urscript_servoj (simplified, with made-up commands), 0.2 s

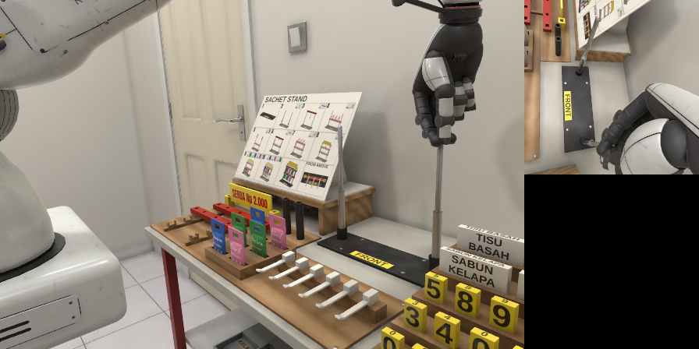R joints 15 54 42 -19 96 -96, 745 -164 271, -28 -33 -90, 57 70 -43, 0, tips 21 62 174, 33 70 175, 8 68 173, -14 59 81, -31 59 73. Torso joints 565. Base. Camera 89 -514 376, 57 79 -22, 80 -60 -7
servoj([0.2600, 0.9415, 0.7263, -0.3252, 1.6835, -1.6788])
rq_move(255)
set_thumb([0.021, 0.062, 0.174])
set_index([0.033, 0.070, 0.175])
set_middle([0.008, 0.068, 0.173])
set_ring([-0.014, 0.059, 0.081])
set_little([-0.031, 0.059, 0.073])
set_torso([0.565])
set_base([0.000, 0.000, 0.0000])

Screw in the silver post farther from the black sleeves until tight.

servoj([0.2616, 0.8818, 0.8275, -0.2987, 1.5217, -1.2295])
set_thumb([0.025, 0.085, 0.164])
set_index([0.031, 0.063, 0.172])
set_middle([0.008, 0.064, 0.170])
set_ring([-0.015, 0.061, 0.080])
set_little([-0.030, 0.059, 0.073])
set_base([0.000, 0.000, 0.0004])
